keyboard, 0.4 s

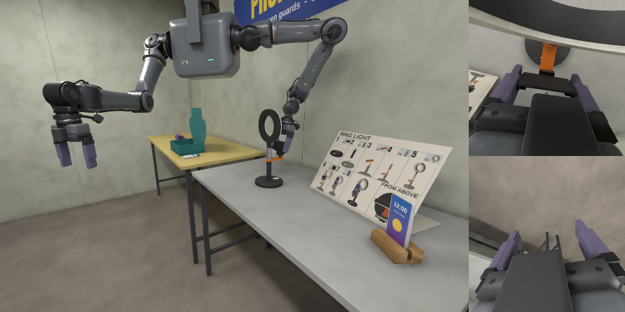R -495 175 640, 0 100 0, -96 0 27, 94. L 223 243 1054, -27 95 -14, -44 0 90, 82. Base. Camera 417, -1 25 97, 100 3 0

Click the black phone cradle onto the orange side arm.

L> f10 x10
